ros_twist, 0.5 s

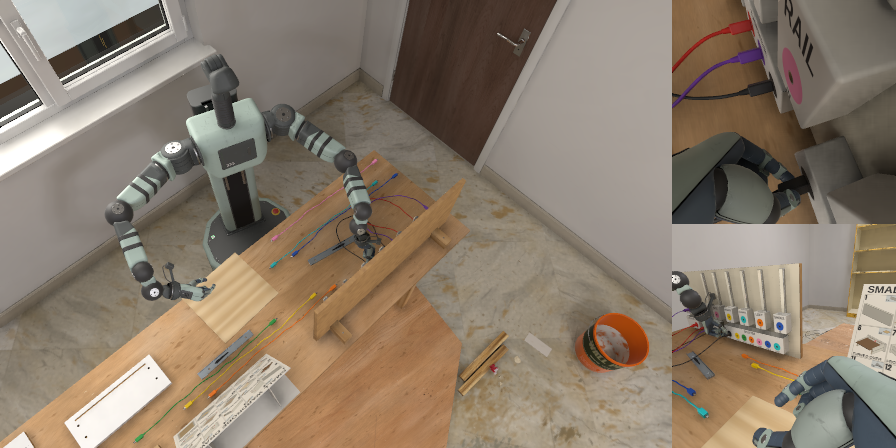R 511 -286 201, -38 69 -62, 87 49 1, 15, tips 13 20 104, 13 59 105, 5 37 62, -8 34 55. L 655 319 59, 71 -32 -62, 32 -65 70, 0, tips 9 -37 102, 12 -55 105, 6 -38 52, -8 -36 47. Base. Camera 1280 -248 1892, -41 25 -88, 45 89 5

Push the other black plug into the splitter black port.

right_twist: {linear: {x: 0.001, y: 0.000, z: -0.001}, angular: {x: 0.00, y: 0.00, z: 0.00}}
right_gripper: {position: 0.015}
right_thumb: {thumb_x: 0.000, thumb_y: 0.000, thumb_z: 0.000}
right_index: {index_x: 0.000, index_y: 0.000, index_z: 0.000}
right_middle: {middle_x: 0.000, middle_y: 0.000, middle_z: 0.000}
right_ring: {ring_x: 0.000, ring_y: 0.000, ring_z: 0.000}
left_twist: {linear: {x: -0.015, y: -0.001, z: -0.006}, angular: {x: 0.00, y: 0.00, z: 0.00}}
left_gripper: {position: 0.001}
left_thumb: {thumb_x: -0.015, thumb_y: 0.052, thumb_z: 0.027}
left_index: {index_x: -0.014, index_y: -0.062, index_z: 0.031}
left_middle: {middle_x: 0.000, middle_y: 0.000, middle_z: 0.000}
left_ring: {ring_x: 0.000, ring_y: 0.000, ring_z: 0.000}
cmd_vel: {linear: {x: 0.000, y: 0.000}, angular: {z: -0.002}}
